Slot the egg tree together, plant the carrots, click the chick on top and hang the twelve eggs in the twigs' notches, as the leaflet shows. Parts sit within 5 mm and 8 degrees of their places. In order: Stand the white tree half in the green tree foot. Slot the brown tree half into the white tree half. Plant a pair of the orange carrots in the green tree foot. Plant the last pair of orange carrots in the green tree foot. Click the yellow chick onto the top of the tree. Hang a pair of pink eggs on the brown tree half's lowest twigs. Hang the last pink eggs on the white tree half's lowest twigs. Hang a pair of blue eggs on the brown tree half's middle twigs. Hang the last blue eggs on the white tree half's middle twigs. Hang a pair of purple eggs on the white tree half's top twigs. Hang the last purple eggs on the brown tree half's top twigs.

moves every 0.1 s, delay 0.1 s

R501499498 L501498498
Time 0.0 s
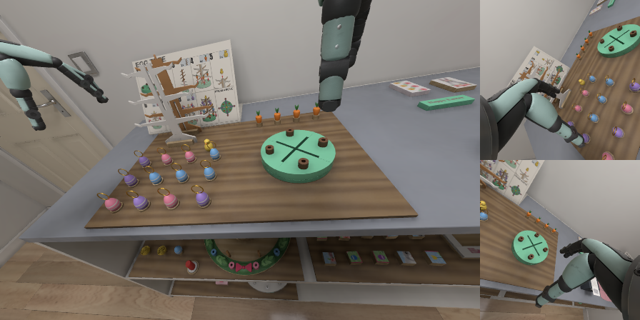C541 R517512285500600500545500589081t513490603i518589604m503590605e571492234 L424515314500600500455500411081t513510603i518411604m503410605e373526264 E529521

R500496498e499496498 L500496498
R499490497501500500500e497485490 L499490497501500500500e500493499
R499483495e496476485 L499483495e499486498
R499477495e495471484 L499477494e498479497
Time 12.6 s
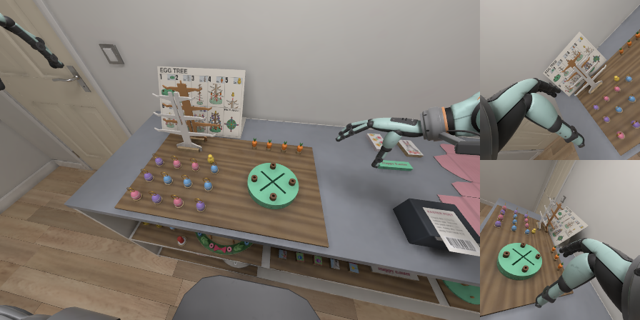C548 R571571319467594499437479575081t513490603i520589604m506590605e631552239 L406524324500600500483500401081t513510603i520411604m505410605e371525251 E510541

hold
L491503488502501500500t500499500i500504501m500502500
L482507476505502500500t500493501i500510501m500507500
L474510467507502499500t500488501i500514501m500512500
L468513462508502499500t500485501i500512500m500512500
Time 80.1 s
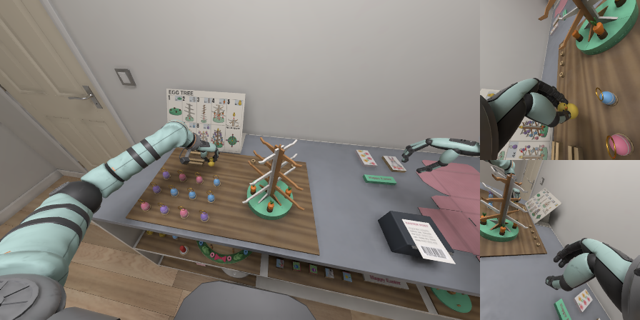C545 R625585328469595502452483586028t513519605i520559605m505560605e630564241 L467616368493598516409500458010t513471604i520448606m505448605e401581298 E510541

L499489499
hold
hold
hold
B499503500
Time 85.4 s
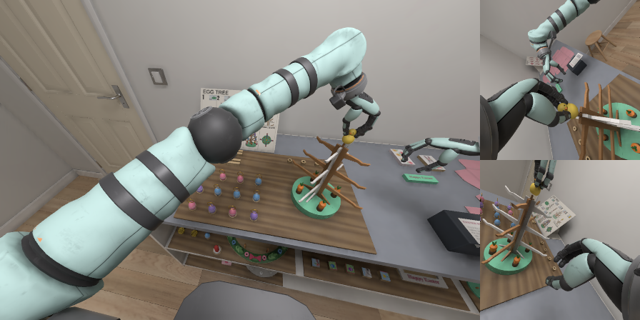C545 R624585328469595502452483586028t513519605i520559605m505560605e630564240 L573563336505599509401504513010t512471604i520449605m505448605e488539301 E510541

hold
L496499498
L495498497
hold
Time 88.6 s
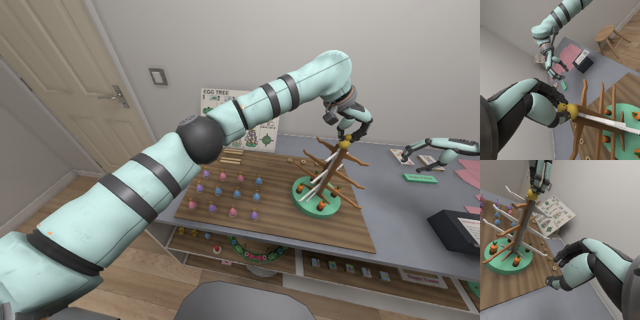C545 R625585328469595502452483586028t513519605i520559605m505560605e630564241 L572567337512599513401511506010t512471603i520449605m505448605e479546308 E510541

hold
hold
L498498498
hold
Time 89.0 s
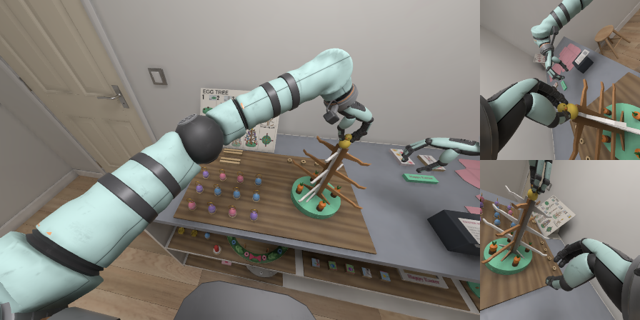C545 R624585328469595502452483586028t513519605i520559605m505560605e630564240 L572567336511599512401511506010t512471604i520449605m505448605e479546308 E510541

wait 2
Lt502488496i499506498m500506498
Lt501495499i499503499m500503499
Lt500501500i500499500m500499500
Lt500501500
Lt500502500i500498500m500498500
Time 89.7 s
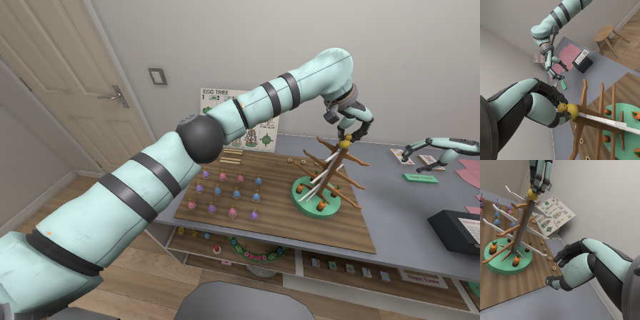C545 R624585328469595502452483586028t513519605i520559605m505560605e630564240 L572567336511599512401510506014t512473604i520447605m505447605e479546307 E510541

Lt500502500i500498500m500498500
Lt500504500i500495500m500495500
Lt501506500i500495500
Lt501507500
Lt501504500m500498500
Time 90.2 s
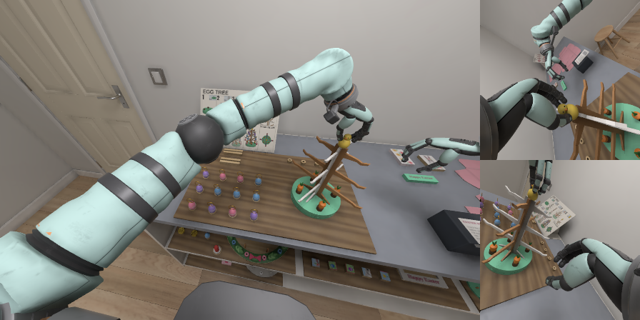C545 R624585328469595502452483586028t513519605i520559605m505560605e630564240 L572567336511599512401510506023t512478604i520442605m505442605e479546307 E510541

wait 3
Lt500500501m501500500
hold
L499498499
hold
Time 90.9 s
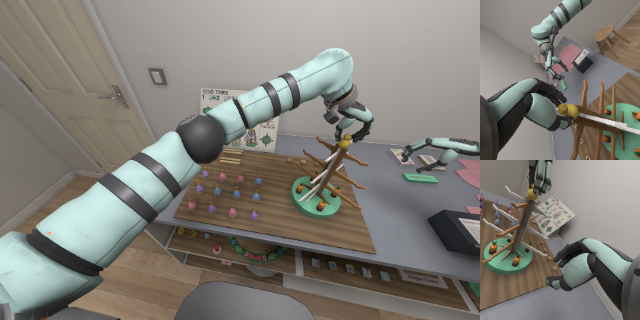C545 R624585328469595502452483586028t513519605i520559605m505560605e630564240 L572567336511599512401510506027t513481605i520441605m506441605e479546307 E510541

hold
R489489504502503499500i500501500m501501500 L497487497
R477479511504505499500t500494500i500506500m501506500 L493477495t500502500i500497500m500498500
R469471515505507498500 L479475494498497500500t500506500i500493500m500493500
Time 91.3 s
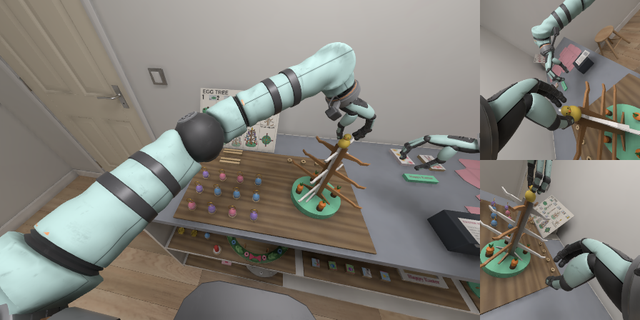C545 R620581331470595506455481587031t513517605i520561605m506561605e630563240 L571562335511599512401510506028t513481605i520441605m506441605e478543307 E510541

R463468518506509498500m500504500 L465480495496494499500
R459468520507510498500 L454492496495493499500
R458469520506510498500 L448503496495493500500
R456474520505511499500 L446510496494494501500
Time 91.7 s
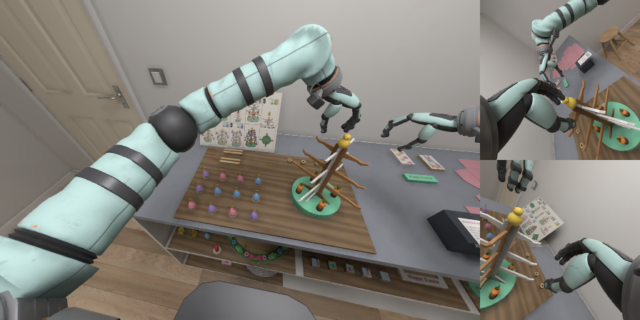C545 R604568340476595518467475591040t513513605i520565605m506565605e630558244 L553558334511599508401512495040t513486605i520434605m506434605e459545315 E510541

R454478520505511500500 L447513497494494501500
R453484519504511500500 L448514497495494501500
R451490518503511500500 L448515496494494500500
R449497517502511501500 L448517497494494500500
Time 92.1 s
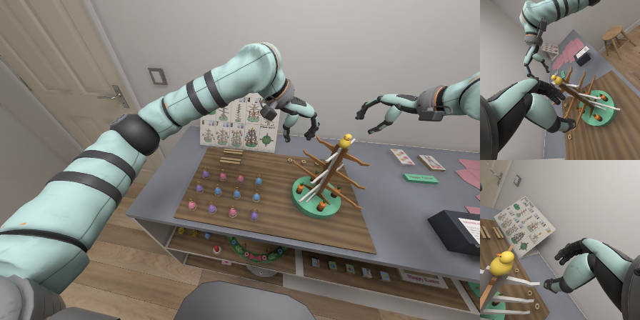C545 R584562349480594526483470594040t513513605i520565605m506565605e626555254 L531565332511599501402511485040t513487605i520434605m506434605e436552317 E510541

R448503516500511501500 L449519497494494501500
R448509515499511502500 L449519497494494501500
R449514512499511503500 L449520498494494501500
R452520509499511504500e472516531 L450521498494494500500
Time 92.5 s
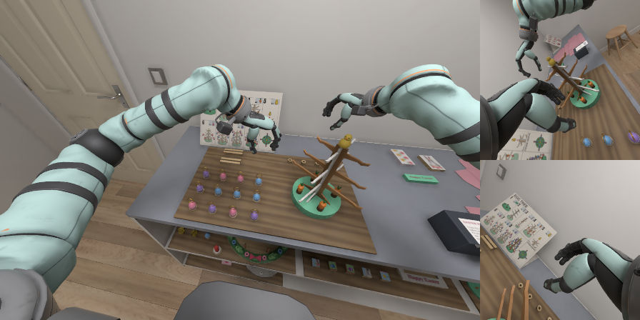C545 R562566356481594528500472596040t513513605i520565605m506565605e617557269 L509574331511599495404510475040t513487605i520434605m506434605e415558312 E510541

R454524506498510505500 L451522497494494500500
R456528504497510506500 L451523497493494501500
R458531502497511506500 L452524497493493500500
R460533499498510506500 L453526498492493500500
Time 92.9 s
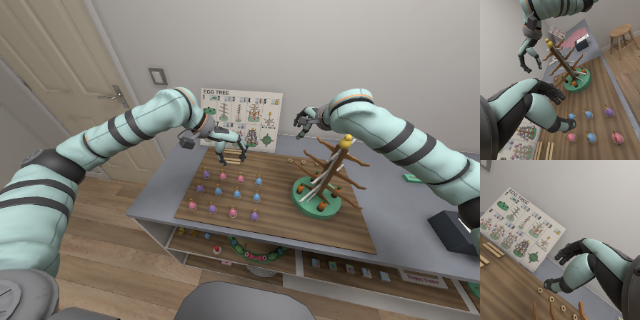C545 R542579359478594527518477596040t513513605i520565605m506565605e604565280 L488584330513598487407508464040t513487605i520434605m506434605e396563300 E510541

R462535497498510507500 L454527498492493500500
R465538496497510508500 L456528498492492499500
R467539494497510508500 L457530498492491499500
R469540493498510508500 L459533499491491498500
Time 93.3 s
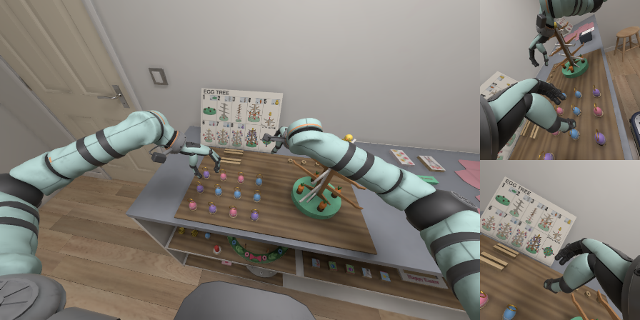C545 R526597358472592527535484592040t513513605i520565605m506565605e592577284 L468597330517596477412504452040t513487605i520434605m506434605e383566286 E510541

R470541493498510508500 L461535500491491498500
R470542494498510508500e471526500 L463537501492489497500e487514475
R471543494498511508500e471524498 L467539502493487496500
R473543495498512508500e469524496 L474543501494486496500
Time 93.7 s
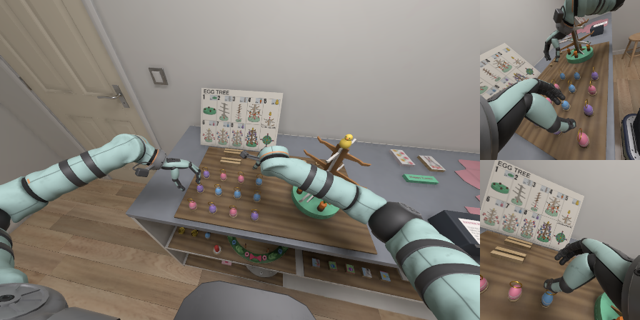C545 R512615355465589529551492586040t513513605i520565605m506565605e579589284 L452614330528591468422502438040t513487605i520434605m506434605e376571274 E510541

R476541497498511507500e468521494 L483545499495486497500
R481535499498510506500e471515495 L494538496496488498500
R487526501499509504500e477509497 L503527494496491498500
R494514500500505502500 L505515495
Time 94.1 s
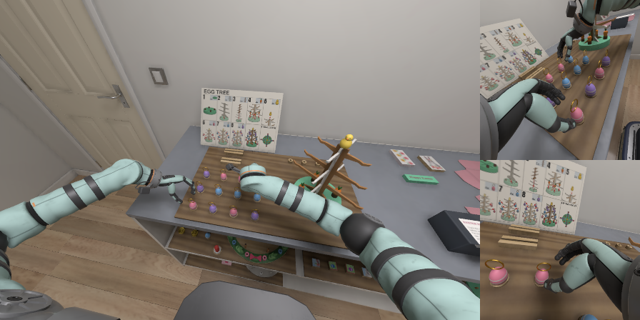C545 R503632356462587532564500577040t513513605i520565605m506565605e567596282 L449631330538587467434500425040t513487605i520434605m506434605e376579268 E510541

hold
hold
hold
R501498499
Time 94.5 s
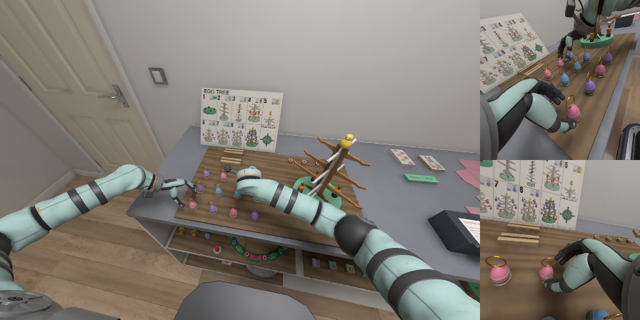C545 R502633356462587533565500576040t513513605i520565605m506565605e566596282 L449632329538587467435500424040t513487605i520434605m506434605e376580268 E510541

hold
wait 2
R502498499 L502498499
R503498499 L504498499
hold
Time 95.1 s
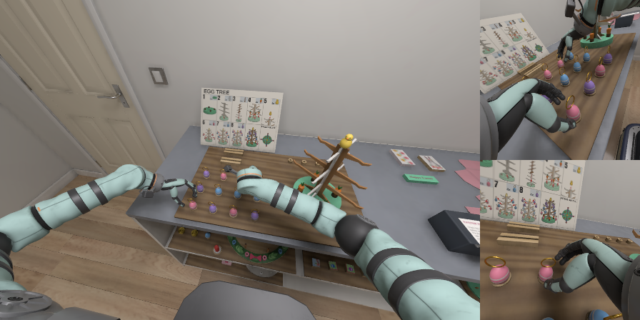C545 R503633356462587533565500576040t513513605i520565605m506565605e566596282 L449632329538587467435500424040t513487605i520434605m506434605e376580268 E510541

R501499499
hold
hold
R497504501 L503505497
R493510503t500505500i500497500m500497500 L506511494t500495500i500503500m500503500
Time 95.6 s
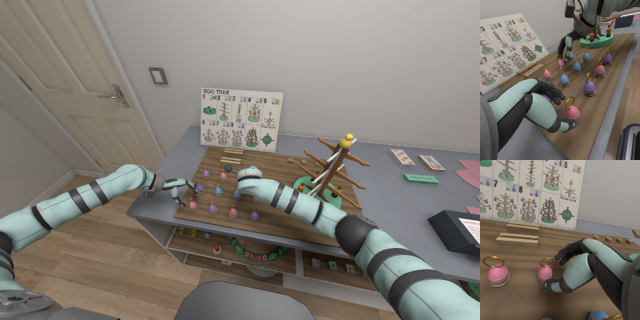C545 R503633356462587533565500576040t513513605i520565605m506565605e565596282 L450633329538587467435500424040t513487605i520434605m506434605e377581268 E510541

R493511503t500507500i500491500m500495500 L506512494t500493500i500508500m500508500
R495509503t500507500i500495500m500495500 L505510494m500510500
R498505501t500505500i500494500m500495500 L504505496t500494500m500505500
Rt500505500i500496500m500495500 L502500498t500499500i500501500m499500500
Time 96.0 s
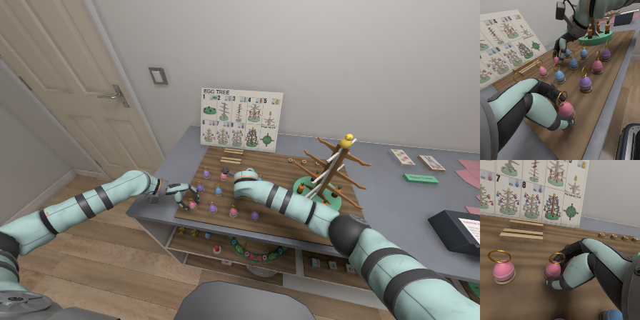C545 R500638358462587533565500576028t513519605i520559605m506560605e562596282 L452638327538586467435500424026t513480605i520441605m506442605e378584267 E510541

Rt500502500i499498500m500499500 Lt500496499i499502500m500501500
Rt500504499i499498499m500499499
Lt500496499i500503500
Rt500505499i500497500m500497500 Lt500496499m500503499
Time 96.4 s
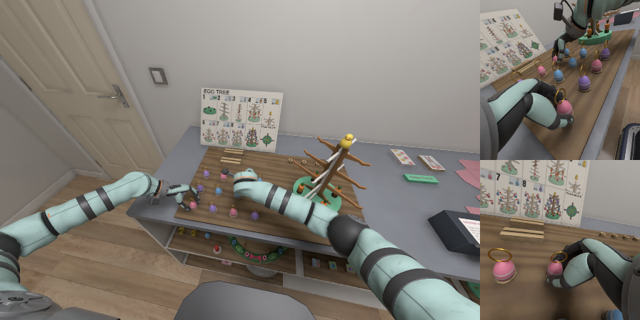C545 R500638358462587533565500576023t513522605i520557605m506558605e562596282 L452638327538587467435500424024t513478604i520442606m506442605e378584267 E510541

R500497499i500497500 L501497499i500503499
R500487499500499500500 L502487499500498500500
R501474499500497501500m500498499 L504476500500497500500
R501460499502494503500e514488507 L514469505502494499500
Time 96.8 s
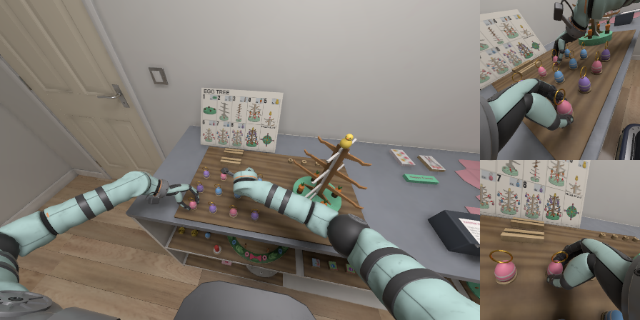C545 R499635358462587532564500577023t512522605i520557606m506557606e563595282 L452635327539587468436500423023t513478604i520443605m506443605e377580267 E510541

R501451499503492504500e518484509 L526466510503491498500
R503446498504491505500e520483508 L536468515503491497500
R506445497504490505500e521483506 L541472517503492497500
R509445494503490505500e523483505 L544477519503491498500
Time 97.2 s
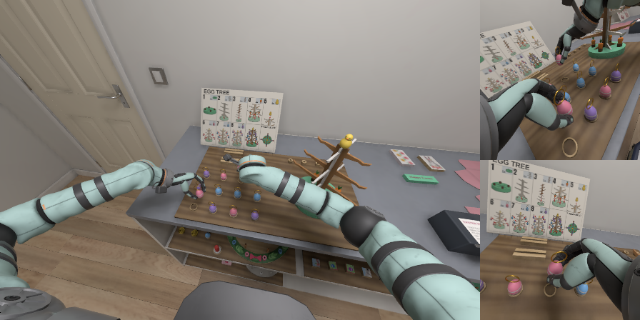C545 R500613358452582531554500584023t512522605i520557606m506557605e572589286 L465622333545586476446505416023t513479604i520443605m506443605e380578276 E510541

R512446491503491504500e524482504 L546482521503490498500
R518448488503491503500e527482502 L547486521501489499500
R523450484502491503500e530481499 L547490522500488500500
R528455480500492501500 L548496521499487501500
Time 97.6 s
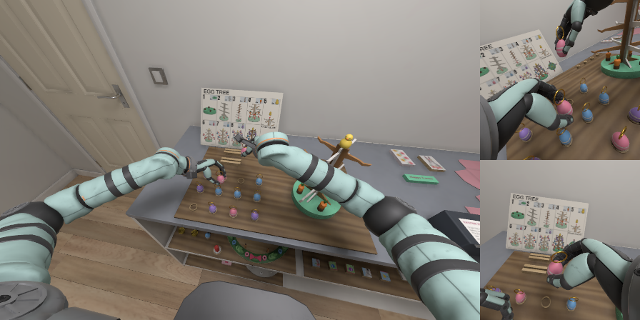C545 R506590353444578527542498591023t512522605i520557606m506557605e585581286 L485615343549586485459507409023t513479604i520443605m506443605e394585289 E510541

R533459477499492499500 L550500520498486501500
R537465475499492498500 L550503518499487501500
R540471473498493498500 L550505516499487501500
R542476472498494497500 L551506514499487500500
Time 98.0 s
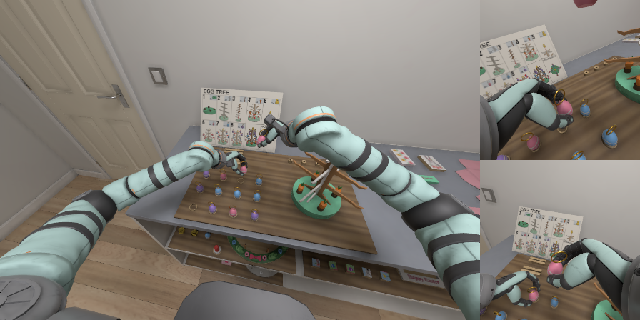C545 R520574343442579521531498595023t512522605i520557606m506557605e600572280 L506615352550586492478504403023t513479604i520443605m506443605e416592299 E510541

R544480471498494496500 L551507513500488500500
R545484470497494496500 L551507512500489500500
R545488470497494496500 L551507511501489500500
R546493470497494495500e533491459 L551508511501490500500
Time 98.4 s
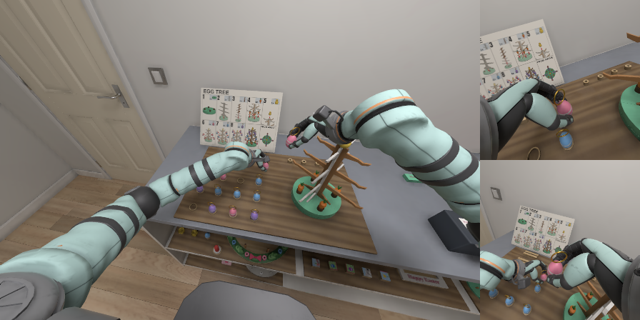C545 R539566330445583514522499597023t512522605i520557606m506557605e617565266 L528618359551586500495503400023t513479604i520443605m506443605e442594303 E510541

R546497470497494495500e529494455 L549508510501490500500
R546502470497495496500e526497451 L540507507501491500500
R545507470497495497500e522500447 L529505504501493500500
R543512471497495497500e517504446 L514503501
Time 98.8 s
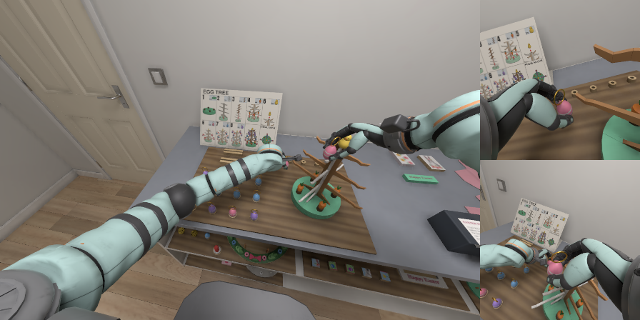C545 R559567317449586507514501599023t512522605i520557606m506557605e629564244 L548622364551586508509504400023t513479604i520443605m506443605e462590302 E510541

R542515473498496497500e511509448 L503500499
R541521474498496497500e505518451
R540527476499495498500e499526454
R539532478499495499500e494532458
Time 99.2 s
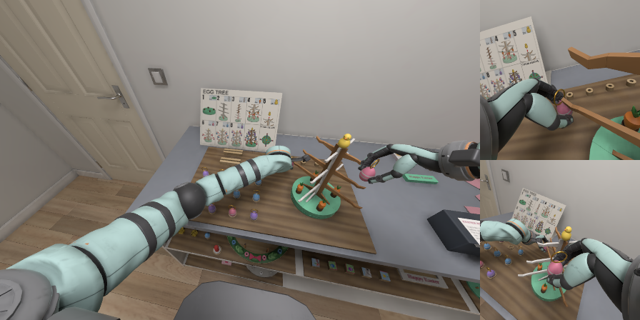C545 R579575305452588502507502600023t512522605i520557606m506557605e631572222 L550623365551586509511504401023t513479604i520443605m506443605e464590302 E510541

R537536480499496500500e489535465
R533541483499496500500e485536472 Lt501496500
R529545488499496500500e483535479
R523549494499496501500e481534488
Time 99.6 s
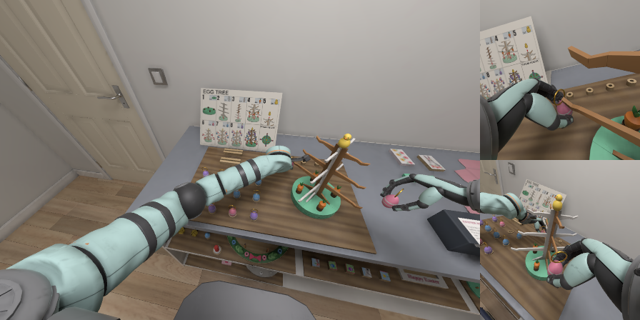C545 R594592298452588498500502600023t512522605i520557606m506557605e625588209 L550623365551586509511504401023t513479605i520444605m506443605e464590302 E510541

R515551502500496501500e480533497
R504549512500497501500t502504499e481530509
R493544521500497501500e482527519
R487533523500498500500e485521522
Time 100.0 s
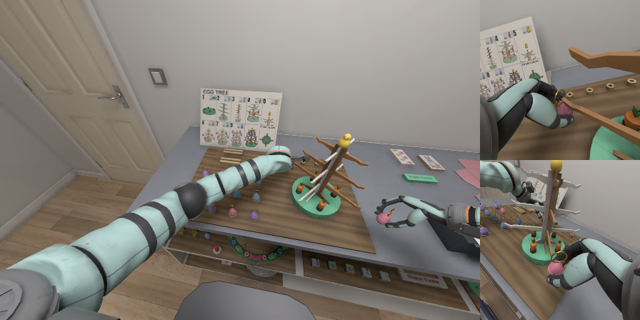C545 R599614301449586495494502600023t513522605i520557606m506557605e616601212 L550623365551586509511504401023t513479605i520443605m506443605e464590302 E510541

R486521519500499499500e489515520
R491510511
hold
hold
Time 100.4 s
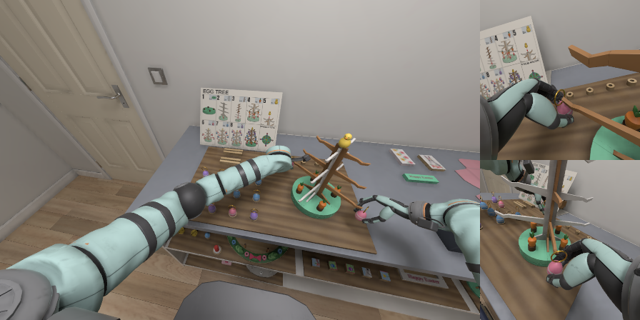C545 R595622307450586494492502600023t514522604i520557606m506557605e614605217 L550622364551586509511504401023t513479605i520443605m506443605e464590302 E510541

hold
Rt499504499
hold
hold
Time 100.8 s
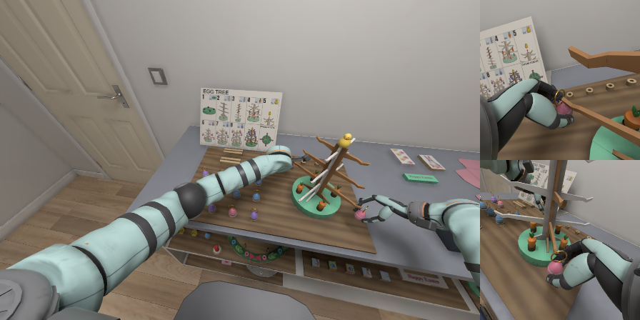C545 R595622307450586494492502600023t513522604i520557606m506557605e613605217 L550622365551586509511504401023t513479605i520443605m506443605e464590302 E510541

hold
R498498499 L498498499
R497498499 L497498499
L497498499
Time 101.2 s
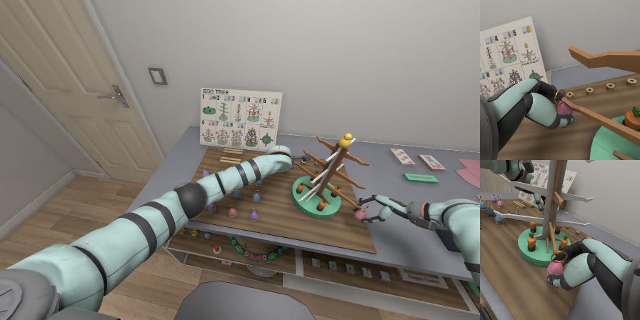C545 R595622307450586494492502600023t512522604i520557606m506557605e613605217 L550622365551586509511504401023t513479605i520443605m506443605e464590302 E510541

hold
hold
R496501502501501501500 L502501496499500501500
R493504506501502501500 L504503492498501502500
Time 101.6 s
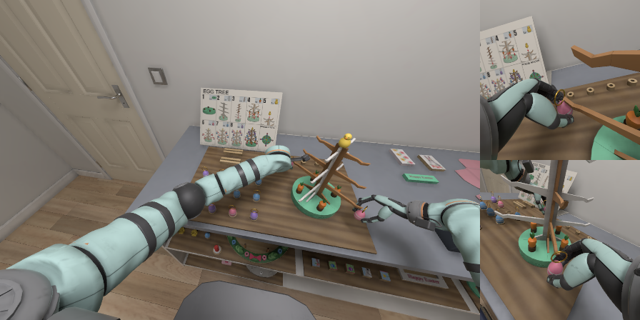C545 R594622308450586495492502600023t512522604i520557606m506557605e613605217 L550623364551586509511504401023t513479605i520443605m506443605e464590302 E510541

R492504508501502501500 L505503490498501503500
R493504507502502500500 L505504491498501503500
R494506505502502500500 L504505493498501502500
R496506503 L502505495
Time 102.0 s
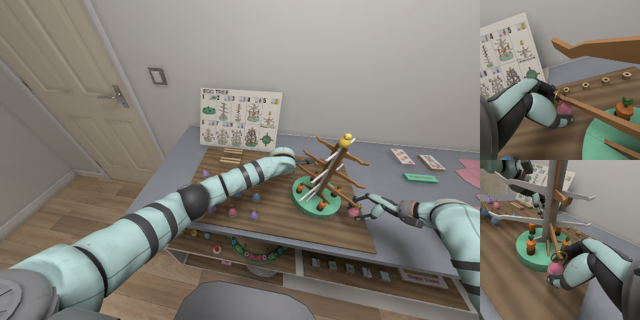C545 R591625311448586498495499600023t512522604i520557606m506557605e610608219 L553625361547588505509501400023t513479605i520443605m506443605e467590301 E510541

R498503501 L500502497
hold
hold
hold
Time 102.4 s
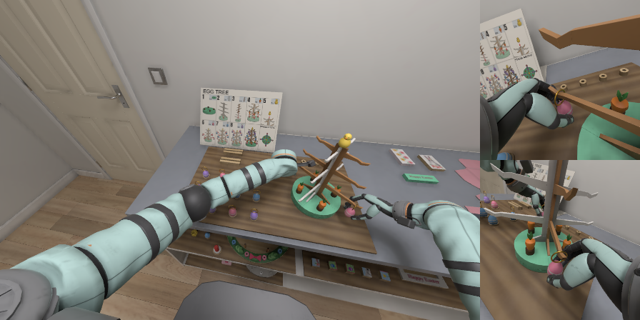C545 R591627312448586499496499600023t512522604i520557606m506557605e609609219 L553627360547588504509500400023t513479605i520443605m506443605e468590300 E510541

Rt501503500 Lt500497499i500501500m500501500
Rt500501500i500499500m500499500 Lt500499500i500501500m500501500
Rt500499500i500501500m500501500 Lt500501500i500499500m500499500
Rt500499500i500502500m500502500 Lt500502500i500498500m500498500
Rt500498500i500503500m500503500 Lt500502500i500497500m500497500
